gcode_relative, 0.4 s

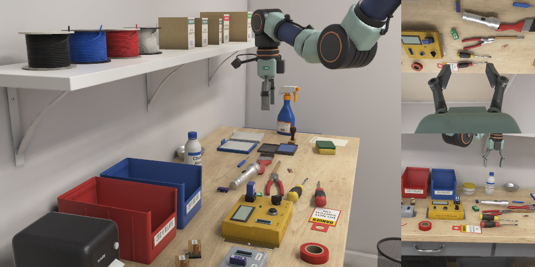R 379 -358 274, -4 -2 -100, 7 -100 2, 74. Base. Camera 111 877 517, 35 -90 -26, -93 -36 0

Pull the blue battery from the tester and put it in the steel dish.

G91 G1 X-0.4 Y60.6 Z-46.8 A-6.2 B14.6 C26.9 S41.2
